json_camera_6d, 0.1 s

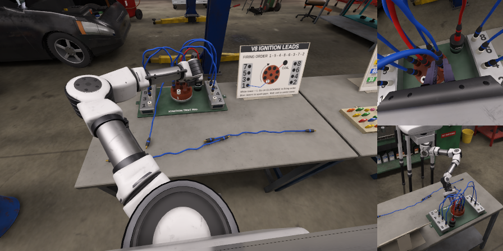R 2 -251 769, -8 -13 99, 99 -9 7, 15. Base. Head -6 52. Camera 611, 0 -62 -79
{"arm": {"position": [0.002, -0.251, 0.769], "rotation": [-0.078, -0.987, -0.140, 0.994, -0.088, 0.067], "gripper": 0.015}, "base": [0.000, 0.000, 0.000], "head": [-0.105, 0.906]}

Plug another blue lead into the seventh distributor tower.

{"arm": {"position": [0.002, -0.245, 0.773], "rotation": [-0.078, -0.986, -0.149, 0.994, -0.088, 0.066], "gripper": 0.000}, "base": [0.000, 0.000, 0.000], "head": [-0.105, 0.906]}
